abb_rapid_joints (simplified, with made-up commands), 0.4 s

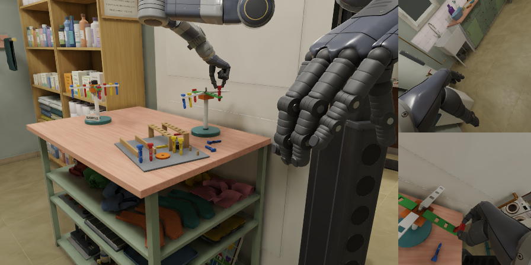R joints 24 91 105 102 -122 -48 59, 55 -582 1054, -6 -3 -100, -98 -21 6, 8, tips 16 30 124, 16 63 125, 7 44 66, -10 42 58, -22 41 53. L joints -59 -55 117 128 77 -93 -6, 284 405 1129, 0 0 -100, -100 0 0, 96, tips 15 12 123, 21 -106 124, 4 -106 125, -13 -107 122, -28 -104 102. Torso joints 699. Base. Camera 486 626 1215, -26 -92 -28, -96 27 0
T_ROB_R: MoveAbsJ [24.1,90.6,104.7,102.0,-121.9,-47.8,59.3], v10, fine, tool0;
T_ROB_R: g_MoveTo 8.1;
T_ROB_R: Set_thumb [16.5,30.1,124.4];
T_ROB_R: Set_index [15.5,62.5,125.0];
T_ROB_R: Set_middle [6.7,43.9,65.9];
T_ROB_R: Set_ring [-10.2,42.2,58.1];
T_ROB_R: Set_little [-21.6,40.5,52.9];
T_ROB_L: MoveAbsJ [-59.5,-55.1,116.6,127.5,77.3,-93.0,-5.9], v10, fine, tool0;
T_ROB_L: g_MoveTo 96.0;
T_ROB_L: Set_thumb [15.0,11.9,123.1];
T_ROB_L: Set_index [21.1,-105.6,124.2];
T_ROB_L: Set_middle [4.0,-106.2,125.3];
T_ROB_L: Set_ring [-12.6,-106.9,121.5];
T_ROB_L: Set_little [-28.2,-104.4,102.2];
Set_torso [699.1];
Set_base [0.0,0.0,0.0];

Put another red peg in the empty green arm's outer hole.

T_ROB_R: MoveAbsJ [25.3,86.9,108.8,100.1,-119.5,-44.8,61.5], v100, fine, tool0;
T_ROB_R: g_MoveTo 0.0;
T_ROB_R: Set_thumb [15.5,37.1,122.4];
T_ROB_R: Set_index [16.0,57.4,124.0];
T_ROB_R: Set_middle [6.7,43.9,65.8];
T_ROB_R: Set_ring [-10.5,41.6,57.8];
T_ROB_R: Set_little [-21.1,39.9,53.5];
T_ROB_L: MoveAbsJ [-59.6,-55.2,116.7,127.5,77.4,-93.1,-5.8], v10, fine, tool0;
